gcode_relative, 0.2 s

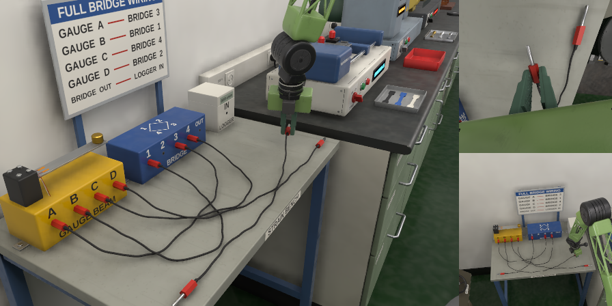R 727 -214 46, -2 -17 -99, -99 16 -1, 14. Base. Camera 831 842 542, 5 -88 -47, -100 -5 0

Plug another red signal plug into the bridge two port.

G91 G1 X32.3 Y23.0 Z15.8 A0.0 B0.0 C10.1 S6.2
